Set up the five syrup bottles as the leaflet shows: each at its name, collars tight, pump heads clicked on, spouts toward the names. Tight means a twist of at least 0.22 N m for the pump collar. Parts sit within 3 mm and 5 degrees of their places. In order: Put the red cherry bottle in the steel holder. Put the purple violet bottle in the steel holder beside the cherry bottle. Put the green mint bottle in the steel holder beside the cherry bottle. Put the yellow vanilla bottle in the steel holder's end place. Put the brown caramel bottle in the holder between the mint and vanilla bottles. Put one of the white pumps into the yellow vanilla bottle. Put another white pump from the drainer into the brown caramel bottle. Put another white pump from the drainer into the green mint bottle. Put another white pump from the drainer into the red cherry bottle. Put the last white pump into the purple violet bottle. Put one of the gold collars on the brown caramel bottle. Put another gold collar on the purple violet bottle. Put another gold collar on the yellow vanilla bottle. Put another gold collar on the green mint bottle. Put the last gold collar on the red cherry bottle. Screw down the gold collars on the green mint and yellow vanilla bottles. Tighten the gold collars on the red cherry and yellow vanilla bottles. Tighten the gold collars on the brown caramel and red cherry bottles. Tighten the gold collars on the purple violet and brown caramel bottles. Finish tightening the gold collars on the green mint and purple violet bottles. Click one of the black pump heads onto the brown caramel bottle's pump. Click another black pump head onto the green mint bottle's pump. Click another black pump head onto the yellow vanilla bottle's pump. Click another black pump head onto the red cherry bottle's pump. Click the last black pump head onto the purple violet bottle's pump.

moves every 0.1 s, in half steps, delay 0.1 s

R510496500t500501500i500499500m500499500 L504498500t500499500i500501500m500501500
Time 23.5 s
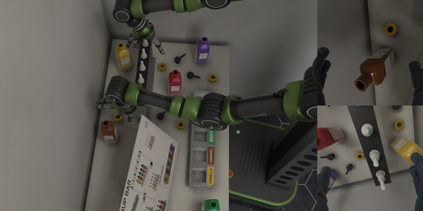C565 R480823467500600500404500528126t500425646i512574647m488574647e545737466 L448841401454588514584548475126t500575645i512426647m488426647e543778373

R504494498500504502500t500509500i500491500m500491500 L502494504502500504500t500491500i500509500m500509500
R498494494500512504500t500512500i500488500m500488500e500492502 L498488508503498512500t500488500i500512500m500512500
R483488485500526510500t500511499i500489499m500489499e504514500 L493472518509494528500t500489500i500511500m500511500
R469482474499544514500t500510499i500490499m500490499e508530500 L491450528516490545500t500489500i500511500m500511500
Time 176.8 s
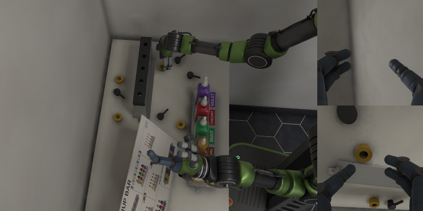C565 R499869478487599490525494403048t500467646i512532647m488531646e586783438 L500713318453412501412547503063t500541646i512460647m488460646e619794314

hold
hold
hold
hold
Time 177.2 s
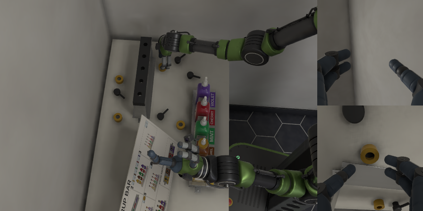C565 R498870479486599491524495403048t500467646i512532647m488531646e586783438 L501713318453412501412547503063t500541646i512460647m488460646e619794314

R502508498
R502520498
R502540498
R500552500
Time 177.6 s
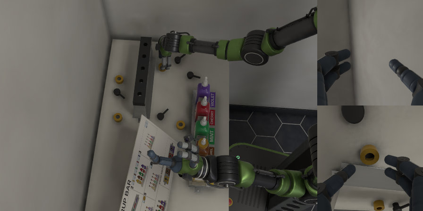C565 R498872479486599491524495403048t500467646i512532647m488531646e584782438 L501713318453412501412547503063t500541646i512460647m488460646e619794314

R500552500
R502540500
R502522498
R504510498
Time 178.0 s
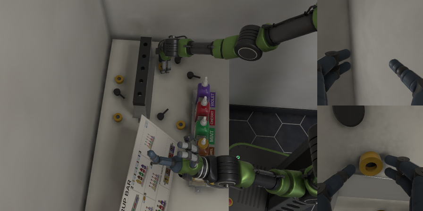C565 R498881479487599491524495403048t500467646i512532647m488531646e577777441 L500713318453412501412547503063t500541646i512460647m488460646e619794314

hold
hold
R504500498
hold
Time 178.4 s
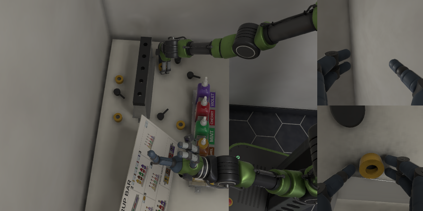C565 R498881479486599492524495403047t500467646i512532647m488531646e577776441 L501713318453412501412547503063t500541646i512460647m488460646e619794314

Rt500506500i500495500m500495500
hold
Ri500495500m500495500
Rt500506500i500495500m500495500
Rt500506500i500495500m500495500
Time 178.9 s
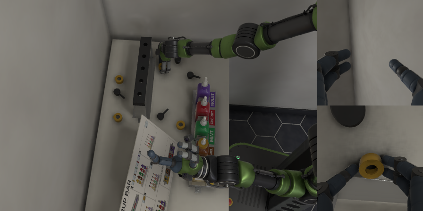C565 R498881479486599492524495403036t500473646i512526647m488526646e577776441 L501713318453412501412547503063t500541646i512460647m488460646e619794314

Rt500506500i500495500m500495500
Rt500500499i500499500m500495500
Rt500506498i500496499m500497499
Rt500514495i500490497m500492497
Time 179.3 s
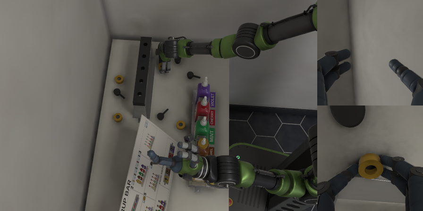C565 R498881479486599492524495403032t500474646i512525647m488523647e577776441 L501713318453412501412547503063t500541646i512460647m488460646e619794314

Rt500522492i500484495m500486495
R502492498t500522491i500483494m500484494
R502480500t500521492m500484495
R504454498i500482494
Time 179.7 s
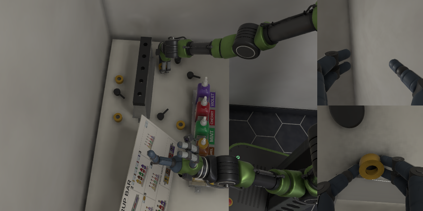C565 R498881479486599491524495403029t500477644i512524647m488523646e578777441 L500713318453412501412547503063t500541646i512460647m488460646e619794314

R508422494t500520493
R517396487498498500500
R523376479494496500500
R529368471490494498500
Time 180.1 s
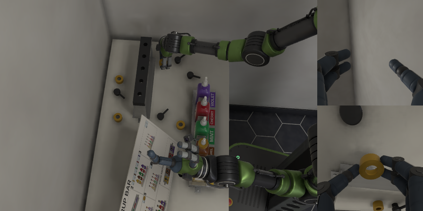C565 R500866477486599490525494403029t500477644i512524647m488522646e590785436 L501713318453412501412547503063t500541646i512460647m488460646e619794314

R536366468488494497500
R540370462488490495500
R542372456490486496500
R547380444492476496500
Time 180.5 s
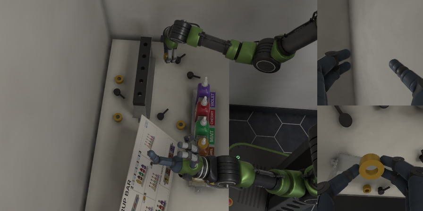C565 R506844471488598484529488405029t500477644i512524647m488522646e599790433 L501713318453412501412547503063t500541646i512460647m488460646e619794314

R553390430494466498500
R560404417496456498500
R566416407500450500500
R571426401502446500500
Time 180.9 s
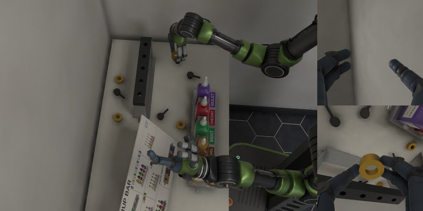C565 R515827458493598480549486414029t500477644i512524647m488522646e607793428 L501713318453412501412547503063t500541646i512460647m488460646e619794314

R576428403504444502500
R582426410506444504500
R586424418506446506500
R585434428506450506500
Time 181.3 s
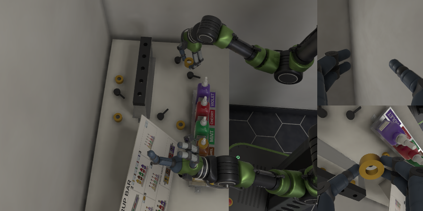C565 R528815443497598483574491434029t500477644i512524647m488522646e619795423 L501713318453412501412547503063t500541646i512460647m488460646e619794314

R579454436504458506500
R566488449502466504500
R550526460500472504500
R533550475500480502500
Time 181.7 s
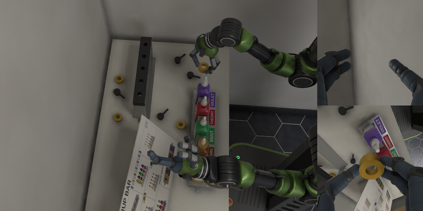C565 R540810433497599484587495451029t500477644i512524647m488522646e631796421 L501713318453412501412547503063t500541646i512460647m488460646e619794314

R519552487500486502500
R510540494500492500500
hold
hold
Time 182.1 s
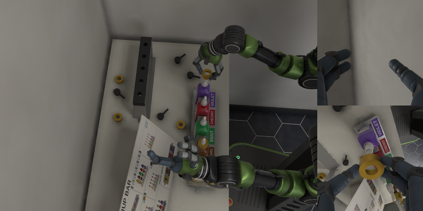C565 R542818432498599484590495457029t500477644i512524647m488522646e638796420 L501713318453412501412547503063t500541646i512460647m488460646e619794314

hold
hold
R500510500500500498500
R498524500500500494500
R498544500t500519493m500484494
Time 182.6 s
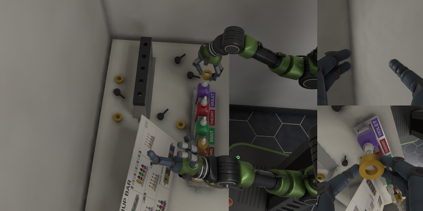C565 R542820432499599484590494457029t500477644i512524647m488522646e637796420 L501713318453412501412547503063t500541646i512460647m488460646e619794314

R500556500
R502558500
R504550500
R504538500
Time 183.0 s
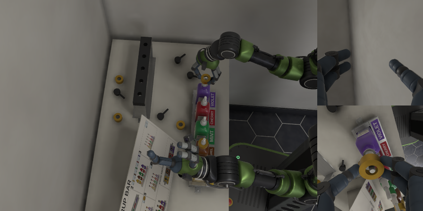C565 R542829432501599484590492457029t500477644i512524647m488522646e639796419 L500713318453412501412547503063t500541646i512460647m488460646e619794314

R504532498
R502526498
R502526500
R502522500
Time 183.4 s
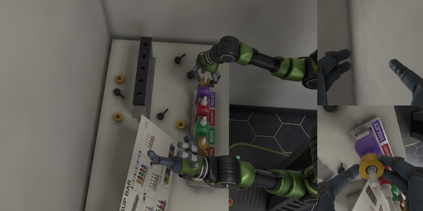C565 R542834432501599484590492457029t500477644i512524647m488522646e641796419 L501713318453412501412547503063t500541646i512460647m488460646e619794314

R502520500
R502512500
hold
hold
